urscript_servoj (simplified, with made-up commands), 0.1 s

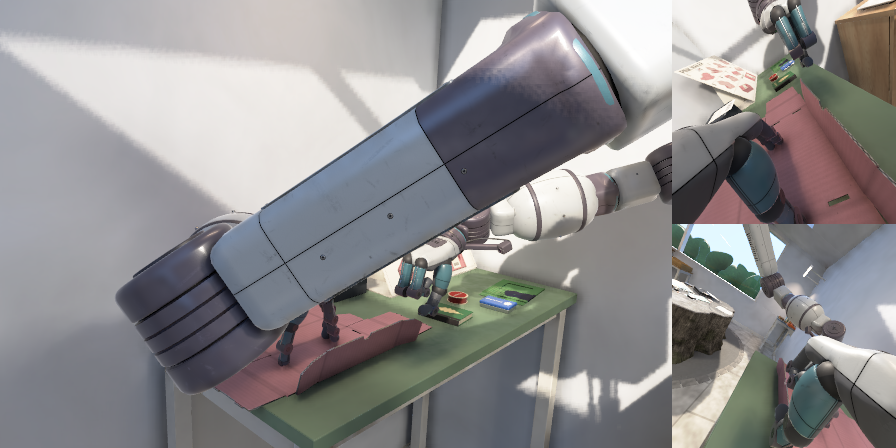R joints 47 58 -68 107 120 -38 -74, 502 -110 895, 3 41 -91, 10 90 42, 4, tips 24 27 133, 30 52 80, 7 50 80. L joints 54 33 -65 85 81 -56 -48, 642 27 821, 2 -2 -100, -11 99 -2, 118, tips 22 8 152, 30 -130 154, 6 -130 154. Torso joints 565. Base. Camera -67 669 1267, 69 -69 -21, -70 -71 3
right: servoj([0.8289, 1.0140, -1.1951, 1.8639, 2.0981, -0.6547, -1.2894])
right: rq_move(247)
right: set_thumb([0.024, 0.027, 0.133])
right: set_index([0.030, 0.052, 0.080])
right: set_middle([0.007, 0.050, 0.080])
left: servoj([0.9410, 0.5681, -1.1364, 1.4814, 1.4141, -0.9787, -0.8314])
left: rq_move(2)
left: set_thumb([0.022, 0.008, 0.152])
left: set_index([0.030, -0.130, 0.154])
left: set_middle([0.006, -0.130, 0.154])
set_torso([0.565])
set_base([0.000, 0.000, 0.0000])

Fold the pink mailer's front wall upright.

right: servoj([0.8226, 0.9695, -1.1699, 1.8098, 2.1425, -0.7657, -1.3975])
right: set_thumb([0.024, 0.027, 0.134])
right: set_middle([0.008, 0.050, 0.080])
left: servoj([0.9539, 0.5554, -1.1594, 1.4608, 1.3873, -1.0052, -0.8118])
left: rq_move(34)
left: set_thumb([0.022, 0.007, 0.152])
left: set_middle([0.006, -0.118, 0.157])
set_torso([0.564])
set_base([0.000, 0.000, 0.0002])
